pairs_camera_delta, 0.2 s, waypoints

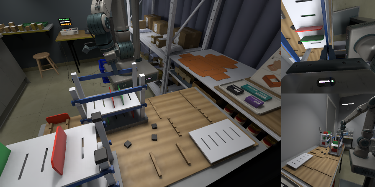R -126 -109 653, 17 72 67, -34 -59 73, 5. Base. Camera 1420, -1 -78 -63

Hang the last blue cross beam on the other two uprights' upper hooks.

position x=+0 y=+3 z=+2 rotation rx=+0.0 ry=-0.1 rz=+0.0 grip=-5
